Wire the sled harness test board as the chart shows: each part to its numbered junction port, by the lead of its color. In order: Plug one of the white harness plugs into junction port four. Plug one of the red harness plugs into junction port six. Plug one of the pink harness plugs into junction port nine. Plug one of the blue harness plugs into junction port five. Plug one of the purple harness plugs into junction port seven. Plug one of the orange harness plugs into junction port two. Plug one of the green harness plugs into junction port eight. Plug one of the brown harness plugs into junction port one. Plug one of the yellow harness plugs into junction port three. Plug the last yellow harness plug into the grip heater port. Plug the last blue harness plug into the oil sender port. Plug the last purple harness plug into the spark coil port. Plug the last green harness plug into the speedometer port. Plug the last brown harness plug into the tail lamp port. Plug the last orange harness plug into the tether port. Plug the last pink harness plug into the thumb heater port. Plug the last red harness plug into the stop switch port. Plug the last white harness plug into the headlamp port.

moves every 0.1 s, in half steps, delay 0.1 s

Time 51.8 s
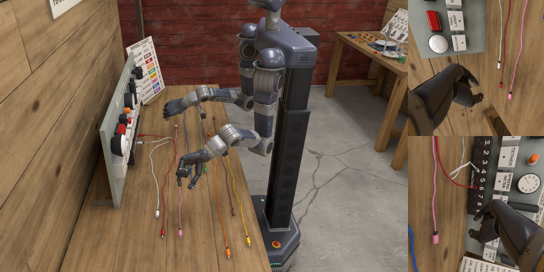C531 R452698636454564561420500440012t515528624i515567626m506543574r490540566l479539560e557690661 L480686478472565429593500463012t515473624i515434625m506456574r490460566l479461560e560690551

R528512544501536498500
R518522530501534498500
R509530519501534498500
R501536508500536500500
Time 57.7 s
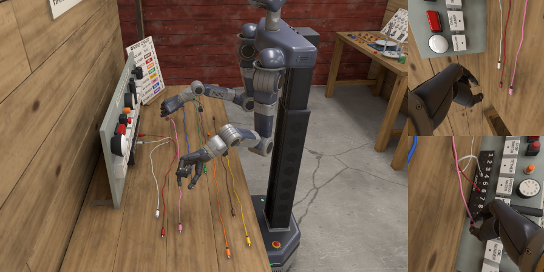C531 R440700640433564536453501412002t516535624i517558625m506544563r490543555l478542550e555690660 L480685478472565429593500463012t515473624i515434625m506456574r490460566l479461560e560690551

R464496492500462500500
R466500493500462500500
R470504494500464500500
R474506492500464500500t503515495m500501500e449490528
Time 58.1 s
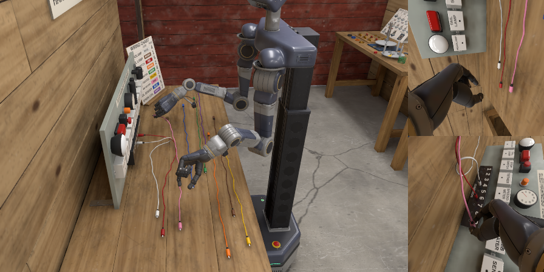C531 R432700637425564516480501402002t516535624i517558625m506544563r490543555l478542550e544689663 L480686478472565429593500463012t515473624i515434625m506456574r490460566l479461560e560690551

R474508492499466502500
R474508492499470502500
R475508490500478500500
R478508489500488500500
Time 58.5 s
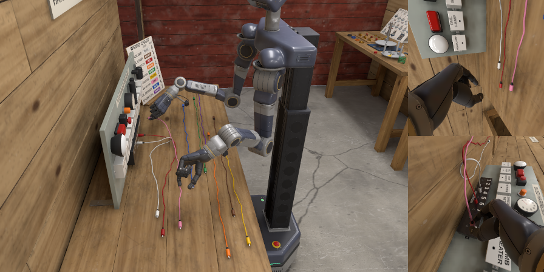C531 R426702635423564497504500400002t517534624i517558625m506545563r490543555l478542550e533686668 L480685478472565429593500463012t515473624i515434625m506456574r490460566l479461560e560690551

R486504492
R495500497500498500500
R500500500
hold
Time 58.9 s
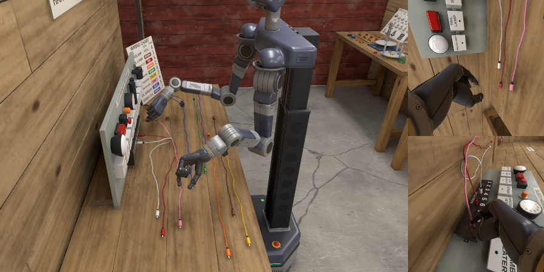C531 R423703633423564494508500400002t517534624i517558625m506545563r490543555l478542550e531685669 L480685478472565429593500463012t515473624i515434625m506456574r490460566l479461560e560690551

hold
hold
hold
hold
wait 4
